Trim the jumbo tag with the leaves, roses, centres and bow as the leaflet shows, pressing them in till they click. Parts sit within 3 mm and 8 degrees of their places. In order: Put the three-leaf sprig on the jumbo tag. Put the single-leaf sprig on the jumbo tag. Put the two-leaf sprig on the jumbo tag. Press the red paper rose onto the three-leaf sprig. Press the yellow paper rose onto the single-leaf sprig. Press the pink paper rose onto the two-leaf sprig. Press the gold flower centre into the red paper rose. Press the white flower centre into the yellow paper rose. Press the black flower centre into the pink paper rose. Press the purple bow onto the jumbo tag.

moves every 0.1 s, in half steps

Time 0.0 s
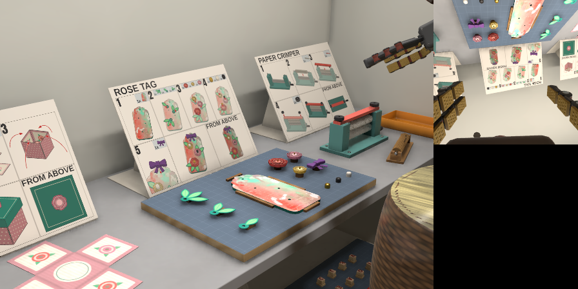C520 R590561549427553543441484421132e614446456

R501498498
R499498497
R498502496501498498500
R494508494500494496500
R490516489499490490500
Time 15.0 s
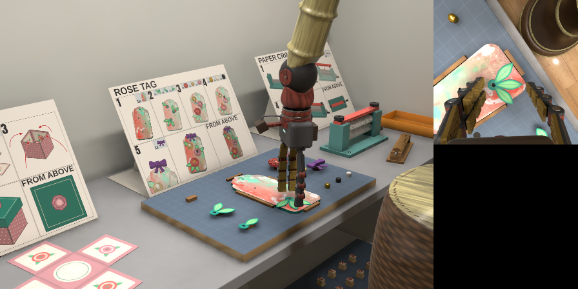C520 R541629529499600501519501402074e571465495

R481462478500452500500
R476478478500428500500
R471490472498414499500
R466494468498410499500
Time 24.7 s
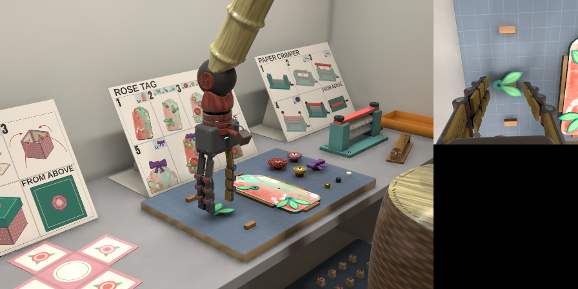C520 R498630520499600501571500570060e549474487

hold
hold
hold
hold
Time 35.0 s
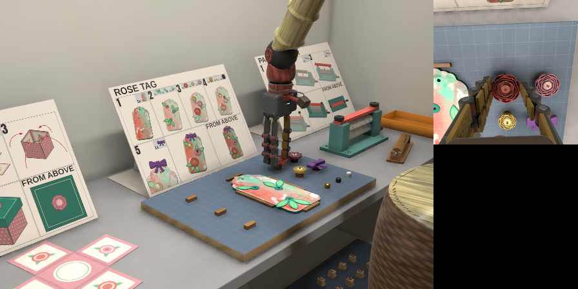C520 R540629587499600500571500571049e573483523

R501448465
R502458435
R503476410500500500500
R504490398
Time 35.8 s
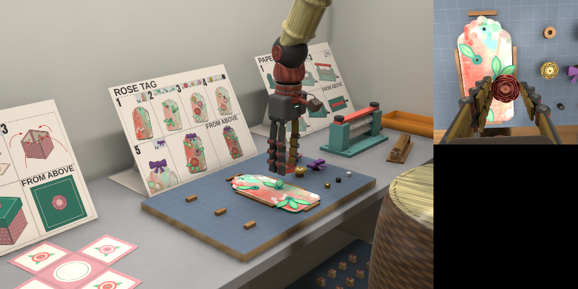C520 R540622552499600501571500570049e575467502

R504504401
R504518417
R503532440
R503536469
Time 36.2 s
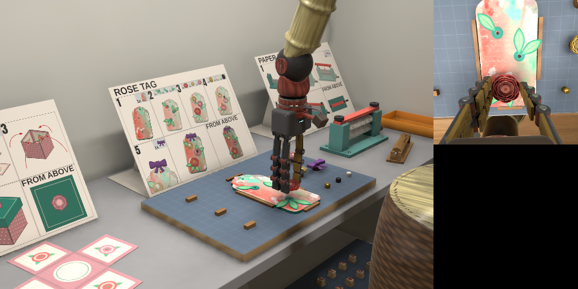C520 R540627536499600501571500570049e573466496

R502528489
R503512499
R503500499
hold
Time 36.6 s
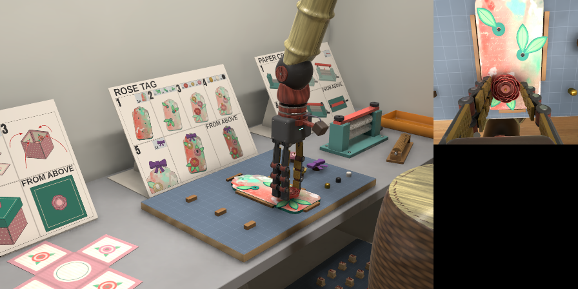C520 R540630536499600500571500570049e571468497

hold
hold
hold
R502498501
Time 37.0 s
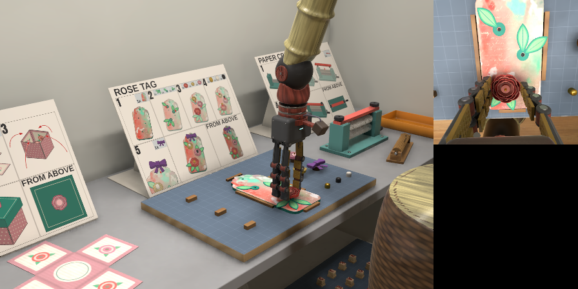C520 R540630536499600500571500570049e571468497

R503498502
hold
hold
hold
R503500499
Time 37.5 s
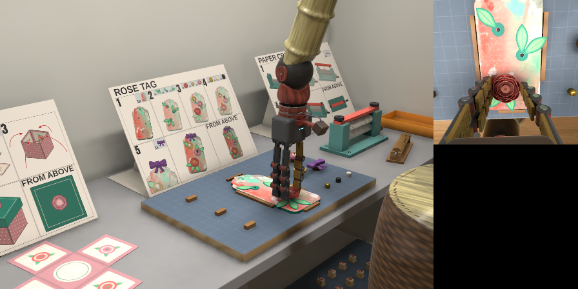C520 R540630536499600501571500570049e571468498

R504502498
R504504498
R502504497
R501504498
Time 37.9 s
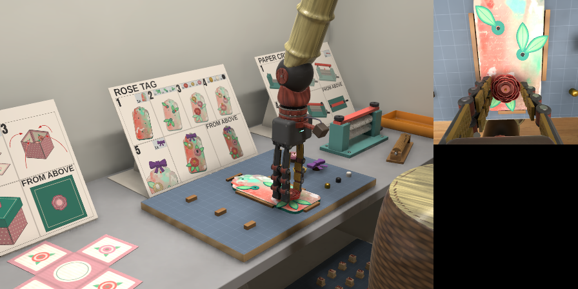C520 R541632536499600500571500570050e571469498

R503504499
R503504499
hold
R503502499
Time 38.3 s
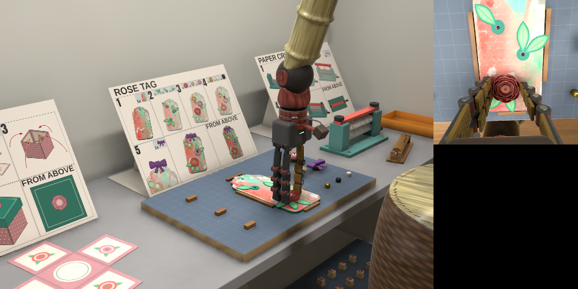C520 R541632536499600500571500570050e571469499

hold
R503502499
R502502501
R502504501
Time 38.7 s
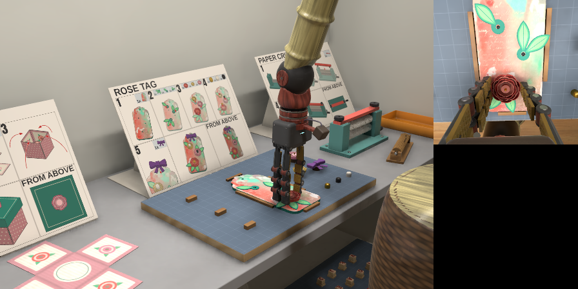C520 R541633536499600500571501570050e571469499

hold
hold
R503500499500500500510
R503496499500500500509
R503494499
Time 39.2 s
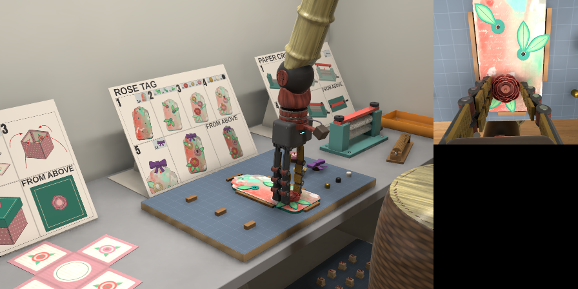C520 R541633536499600500571501570050e571469499

hold
hold
hold
hold
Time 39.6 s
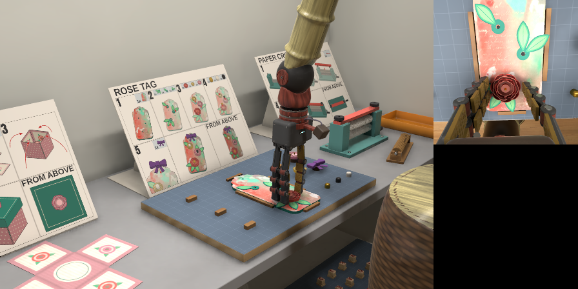C520 R541632536499600500571501570059e571469499

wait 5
R503486499500500500487
R503472499
R507458512502496501500
R512454526500492500500
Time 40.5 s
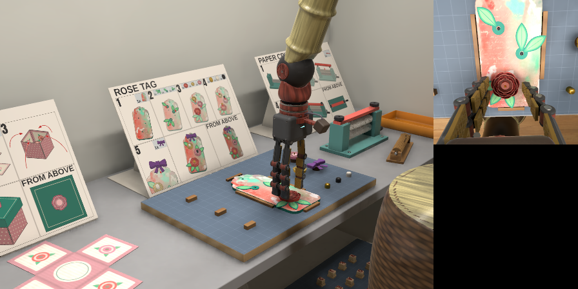C520 R541628536499600501570500571055e573466496

R519462552500482500500
R523478572500472500500
R528492587500466500500
R529496592501464498500
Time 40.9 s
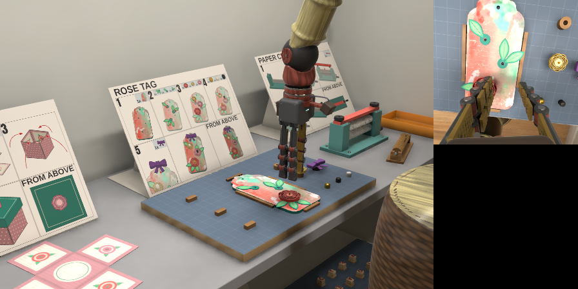C520 R545623550498600500557501582046e577466501

R530498593501462498500
R529500592503464499500
R526504578502468501500
R520508561503472499500
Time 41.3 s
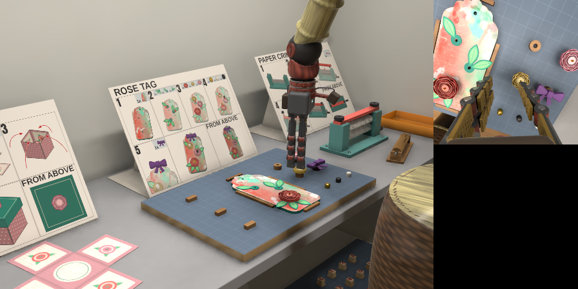C520 R551624568499600500534501594046e580471511

R513512539503482499500
R506516520
R503510507
hold
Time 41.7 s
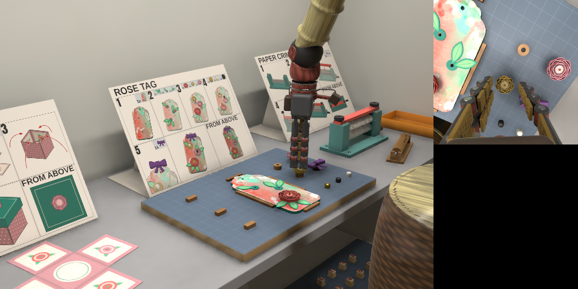C520 R553627575499600500526500596046e580474515

hold
hold
hold
hold
R499498497
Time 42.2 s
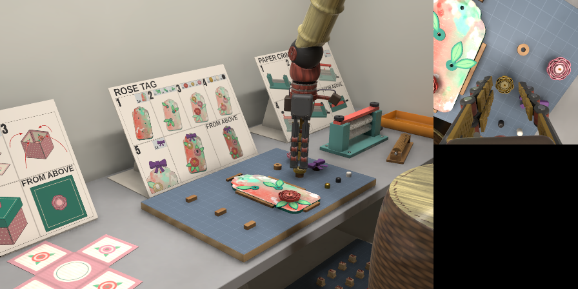C520 R553627574499600501526500596046e580474515

hold
R499498497
hold
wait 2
R501504498
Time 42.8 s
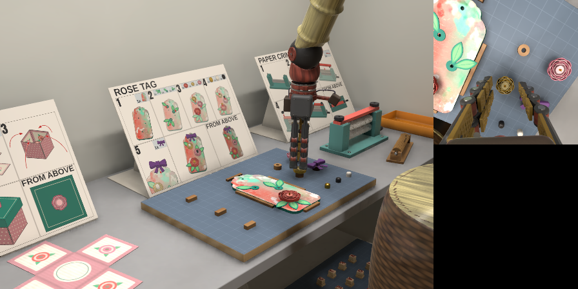C520 R553627574499600501526500596046e580474515

R502514497
R502522497
R502518497
R501510498
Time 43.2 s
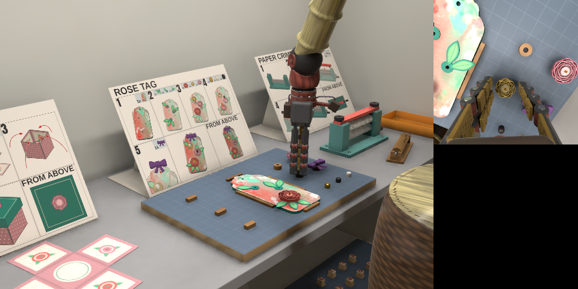C520 R553631574499600500526500596046e579477517

hold
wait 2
R499496497500500500477
hold
hold
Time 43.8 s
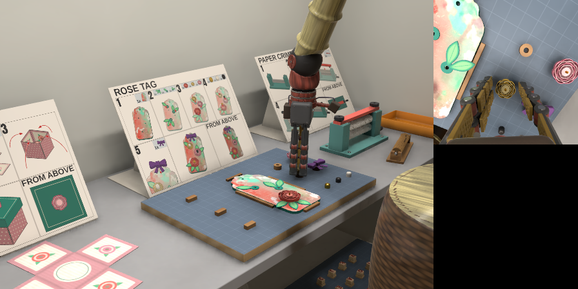C520 R553632574499600500526500596045e579477517

hold
hold
hold
hold
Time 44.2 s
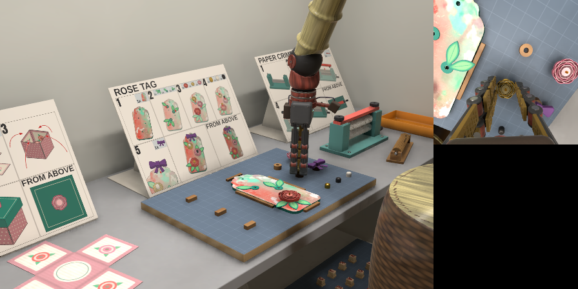C520 R553632574499600500526500596033e579477517

hold
R501490498
R501478498
R492460490
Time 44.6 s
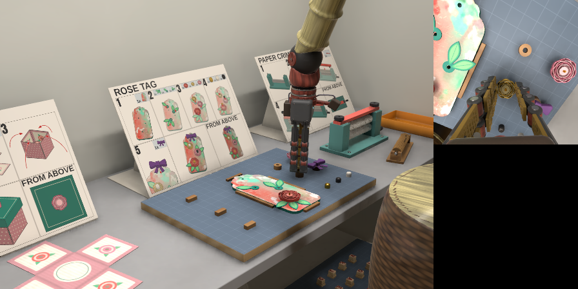C520 R553629574499600501526500596032e580476517

R472446477
R447450461
R421470445
R409490434
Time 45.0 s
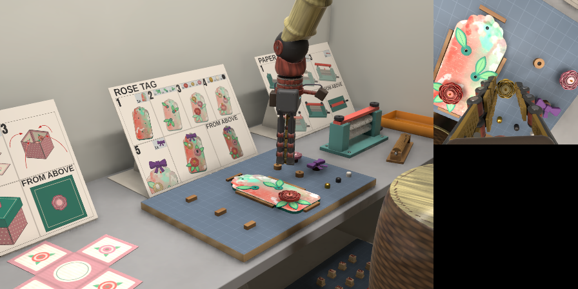C520 R540621565499600501526499596032e576470509

R405498434
R411508438
R424522444
R448532459
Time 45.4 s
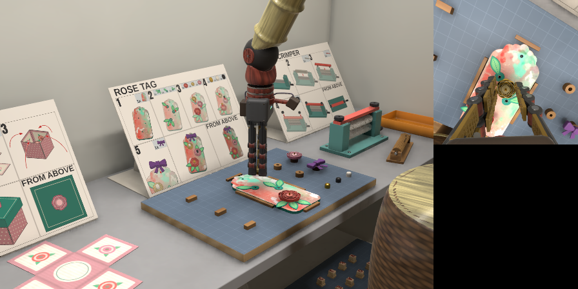C520 R523625554500600501526499596032e566472503

R475534479
R495524497
R503510502
R504500500
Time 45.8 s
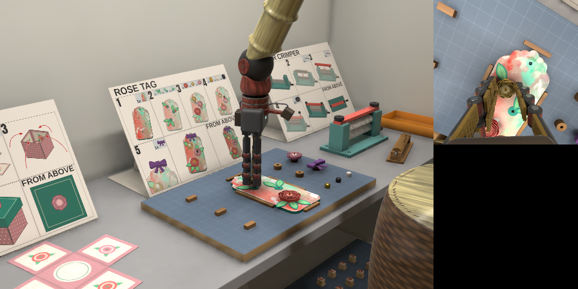C520 R521629553499600500526500596032e562475504

hold
hold
hold
hold
R503498502
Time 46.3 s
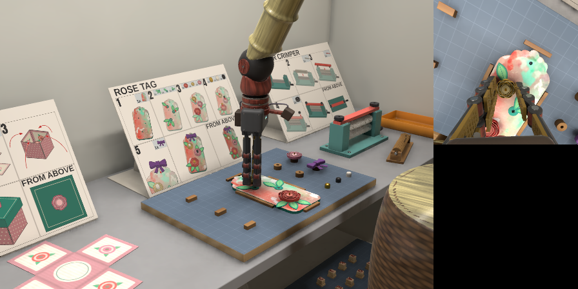C520 R521629552499600500526500596032e562475504

hold
hold
R503496499
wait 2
R504500498
R504504498
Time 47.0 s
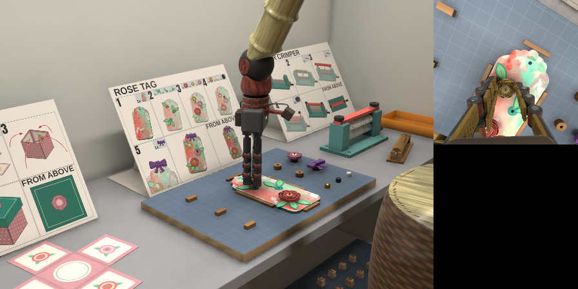C520 R521629553499600500526500596032e562475505

R504506498
R503506499
R503506499
R503506499
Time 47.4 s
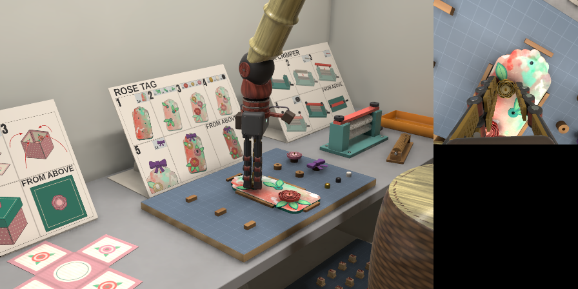C520 R521631552499600500526500596032e562477505

R503506499
R503504499
R503504499
hold
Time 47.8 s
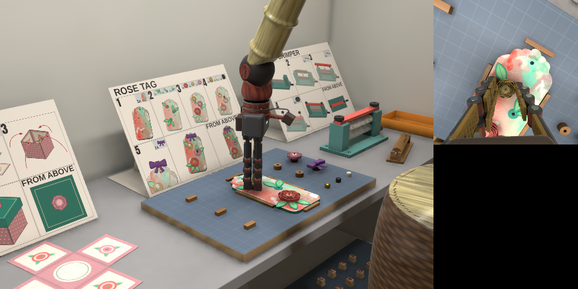C520 R521632552499600500526500596032e562477506

R503504499
R503506499
hold
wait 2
R503502499501500498510
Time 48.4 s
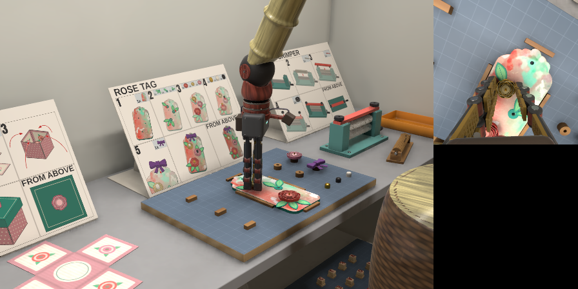C520 R521632552499600500526500596032e561477506

R503498499501500498509
hold
R503498499502500501500
hold
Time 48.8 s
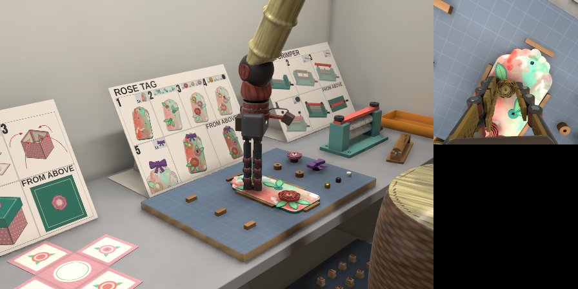C520 R521632552499600500526500596033e561477506

hold
hold
hold
hold
R503484499500500500512
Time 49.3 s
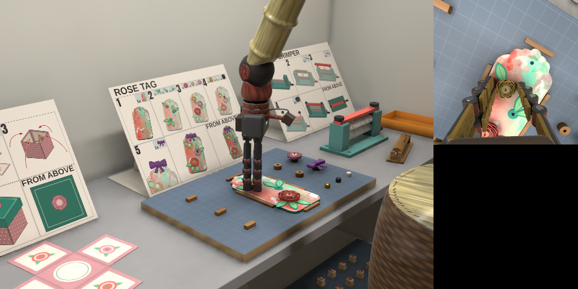C520 R521633552499600501526500596042e561477506

R503472502
R512458515500504500500
R524454532500508500500
R540462559499514502500
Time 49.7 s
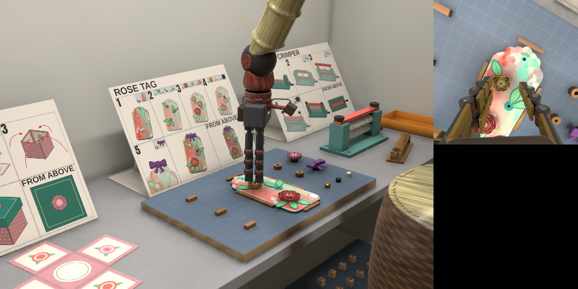C520 R523626555499600501529500596052e565473505

R552480578499520502500
R558494587498524499500
R560496588501524498500
R560496588501524498500
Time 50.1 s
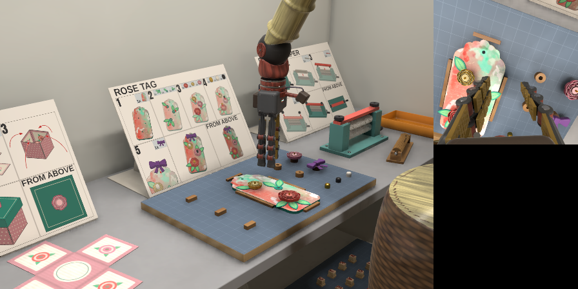C520 R534623573499600500543501590054e572475513

R561496587500522500500
R558500587500522500500
R556502586503522499500
R550506577503522499500
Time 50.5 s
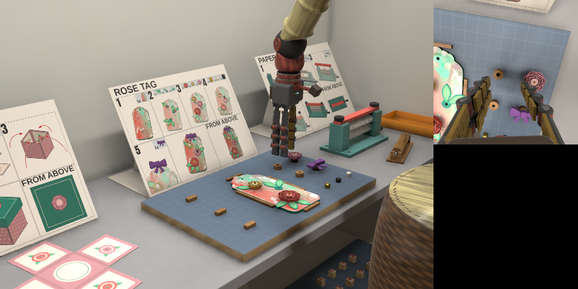C520 R547624591498600499557501582054e578480523

R544508564503520499500
R528512542503512499500
R514514519
R503510502
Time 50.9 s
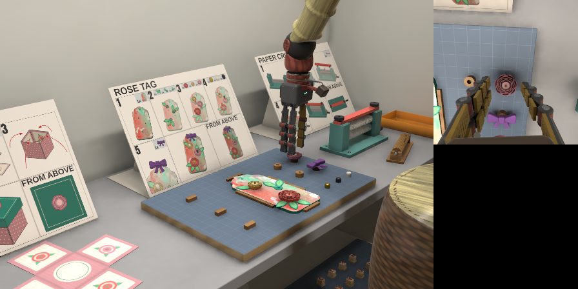C520 R553627601498600500565501576054e581485529

hold
hold
hold
hold
hold
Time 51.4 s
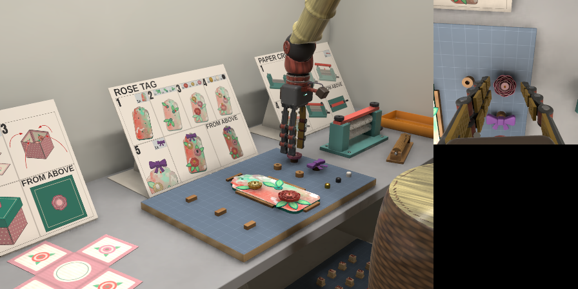C520 R553628601499600500565500576054e581486529

hold
R499494494
hold
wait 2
R499506497
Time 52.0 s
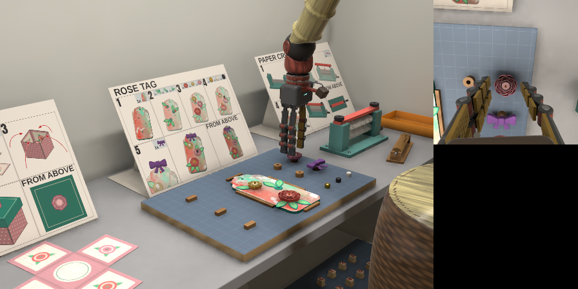C520 R553627601499600501565500576054e581485528

R499514497
R500520496
R502516497
R502510497
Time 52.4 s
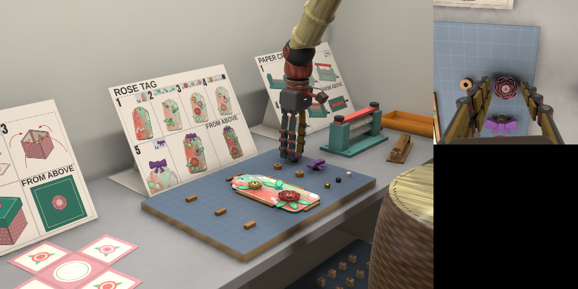C520 R553631601499600500565501576054e580488530

hold
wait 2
R499496497500500500477
hold
hold
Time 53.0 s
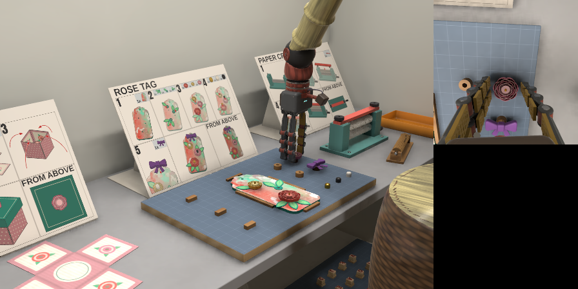C520 R553632601499600500565501576053e580488530

hold
hold
hold
hold
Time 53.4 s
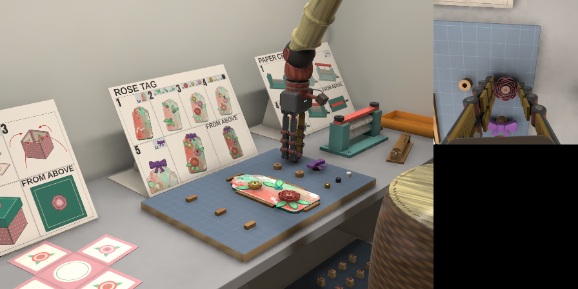C520 R553632601499600500565501576040e580488530

hold
R499490497
R499480497
R498464489
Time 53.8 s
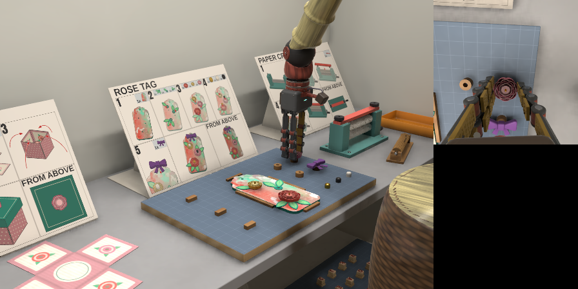C520 R553631601499600500565501576039e580487529

R495450475
R485450450
R475468424
R470486407
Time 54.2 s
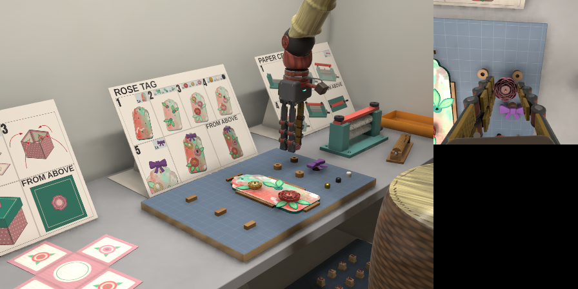C520 R550622592499600501565500576039e580479522

R466494402
R466494402
R467498400
R468498401
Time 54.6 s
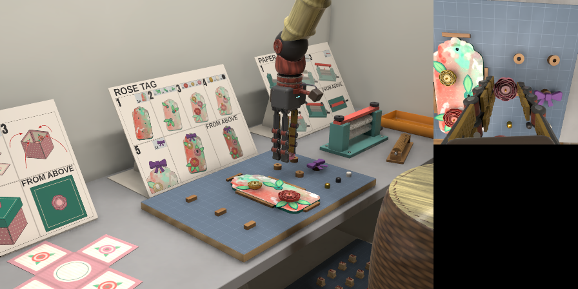C520 R543622572499600501565500576039e576472511

R468502401
R471510415
R477528433
R487536458
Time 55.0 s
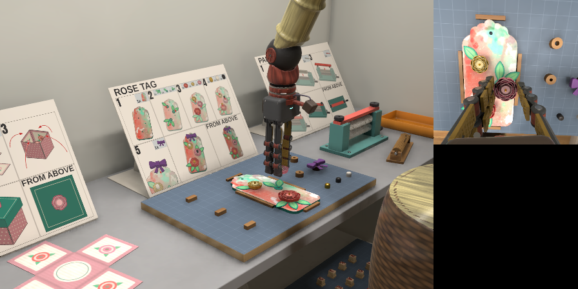C520 R536625554499600501565500576039e572470504

R494532480
R500518496
R503506499500500500500
hold
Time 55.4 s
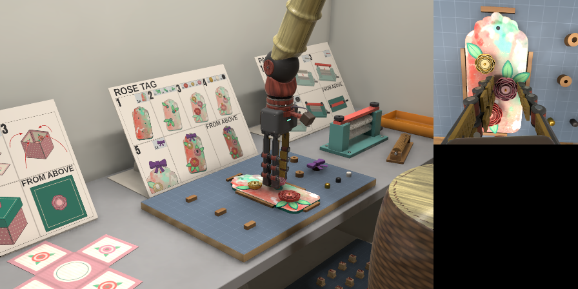C520 R535630552499600500565500576040e570473505

hold
hold
R503498499
R504498500
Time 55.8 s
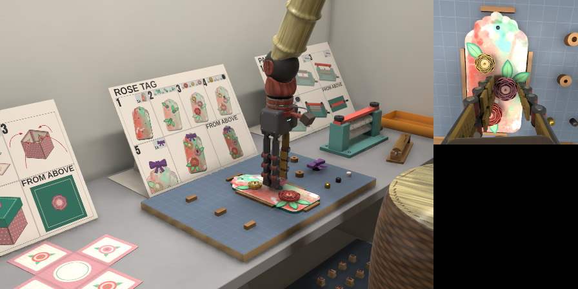C520 R535630552499600500565500576040e570473505

R504498500
R504498500
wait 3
R501498498
R503502499
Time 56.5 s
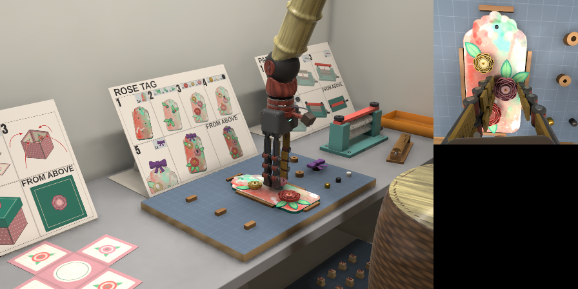C520 R536630552499600500565500576040e570473505

R504504498
R503506499
R501504498
R501504498
